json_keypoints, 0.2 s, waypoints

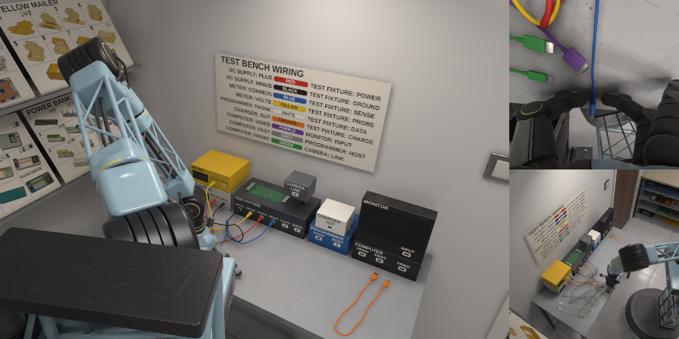R 514 66 3, 0 -5 -100, -29 -96 5, 21, tips 0 -23 157, 30 123 158, 0 21 160, -30 123 158. Base. Camera -403 -237 975, 85 12 -52, 15 -99 2
{"arm": {"points": [514.7, 72.0, 122.9, 520.3, 85.6, 2.0, 508.5, 46.4, 4.0], "thumb": [0.0, -22.8, 156.5], "index": [30.3, 123.4, 158.3], "middle": [0.0, 21.4, 160.1], "ring": [-30.3, 123.3, 158.3]}, "base": [0.0, 0.0, 0.000]}

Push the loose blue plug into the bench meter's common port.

{"arm": {"points": [514.3, 71.8, 122.2, 518.8, 82.2, 1.4, 508.4, 47.7, 3.4], "thumb": [0.0, -20.8, 158.5], "index": [30.3, 125.0, 157.3], "middle": [0.0, 16.9, 160.1], "ring": [-30.3, 125.2, 156.3]}}
